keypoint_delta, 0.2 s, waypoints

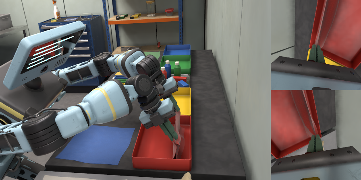R 84 507 769, 49 87 -9, 85 -50 -16, 3. L 120 511 969, 48 87 -8, -86 48 17, 3. Base. Camera 618, -3 39 92, 100 8 0

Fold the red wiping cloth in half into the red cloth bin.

R475515505496502501504498499 L475520504496502503504498501 B500500500
